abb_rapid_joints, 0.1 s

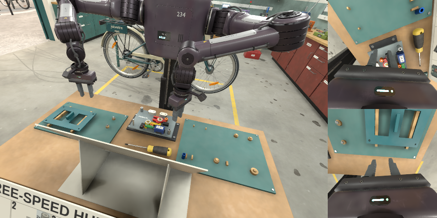R joints 112 82 -126 122 -76 -5 -61, 352 -354 95, 0 0 -100, 17 -99 0, 36. L joints 98 34 -113 121 -71 -3 60, 361 106 90, 0 0 -100, 90 -43 0, 28. Torso joints 807. Base. Camera 908 144 548, -78 -15 -61, -25 97 8
T_ROB_R: MoveAbsJ [111.5,81.9,-125.8,122.2,-76.2,-5.4,-60.8], vmax, fine, tool0;
T_ROB_R: g_MoveTo 36.1;
T_ROB_L: MoveAbsJ [98.5,33.6,-113.0,121.3,-70.6,-3.2,60.2], vmax, fine, tool0;
T_ROB_L: g_MoveTo 27.8;
Set_torso [806.8];
Set_base [0.0,0.0,0.0];

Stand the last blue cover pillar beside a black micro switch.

T_ROB_R: MoveAbsJ [111.5,82.1,-125.8,122.2,-76.2,-5.4,-61.0], vmax, fine, tool0;
T_ROB_L: MoveAbsJ [98.6,35.3,-113.0,113.3,-70.6,-0.4,54.9], vmax, fine, tool0;
Set_base [0.1,0.1,0.0];
